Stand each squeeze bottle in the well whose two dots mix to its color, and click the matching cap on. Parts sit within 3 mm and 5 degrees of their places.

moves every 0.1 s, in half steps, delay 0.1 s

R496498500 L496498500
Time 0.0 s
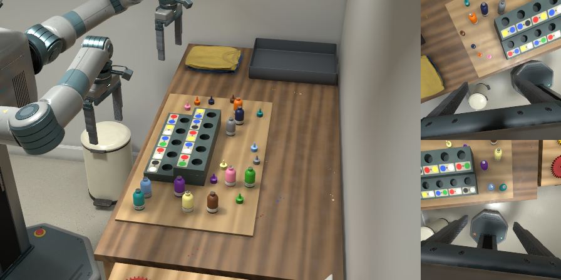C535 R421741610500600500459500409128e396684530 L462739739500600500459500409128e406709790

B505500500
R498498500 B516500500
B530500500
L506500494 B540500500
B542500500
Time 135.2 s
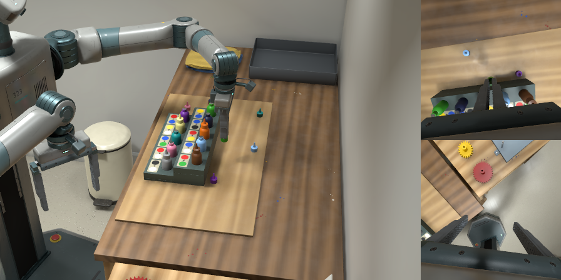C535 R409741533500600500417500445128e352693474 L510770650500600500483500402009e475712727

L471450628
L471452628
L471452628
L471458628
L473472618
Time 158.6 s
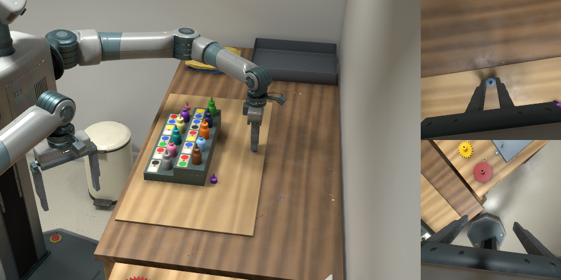C535 R409741534500600500417500445128e352692474 L538793663500600500482500402028e476723722

L498500500500500500480
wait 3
L498498502
L498498502500500500497
hold
hold
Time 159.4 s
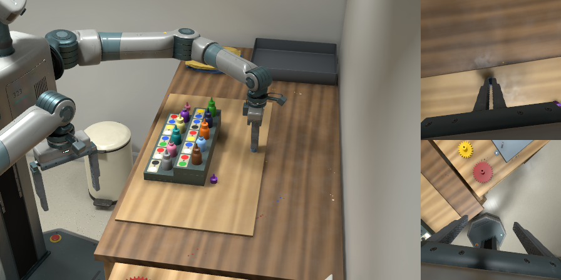C535 R409741533500600500417500445128e352692474 L538793663500600500482500402009e476723722

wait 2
L490492497
L480484493
L461468483
L442452474e497480514
L424436466e497472516
L411426461e497468516
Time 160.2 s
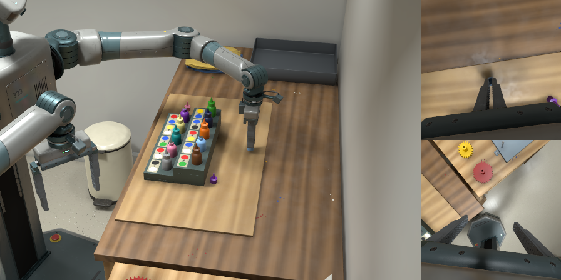C535 R409741534500600500417500445128e352692474 L533790661500600500482500402009e475722724

L405424459e497468514
L401422457
L401420457
L401418457
L399418457
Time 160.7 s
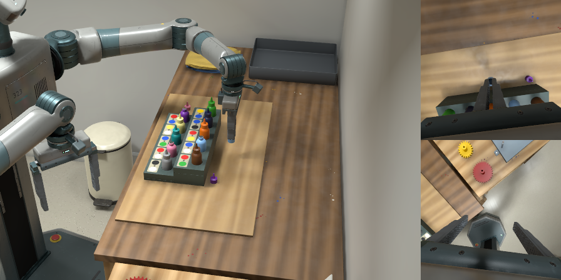C535 R409741533500600500417500445128e352693474 L515775652501600500482500402009e474715728

L399422457
L407432459
L416448464
L438474473
L459496483
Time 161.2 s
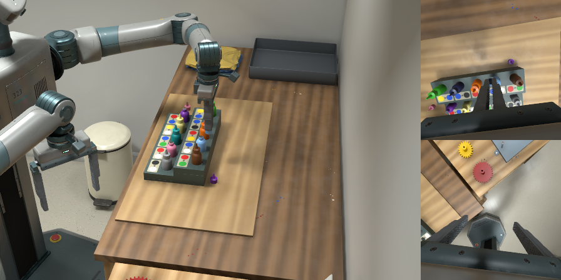C535 R409741533500600500417500445128e352693474 L496761644501600500482500402009e475709725

L478508492
hold
hold
hold
hold
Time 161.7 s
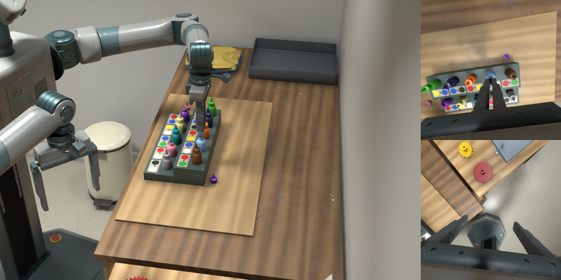C535 R409741533500600500417500445128e352693474 L491761642500600500482500402009e476710724

L498506500
L498516502
L500526502
L500530502
L500528502
L498524502
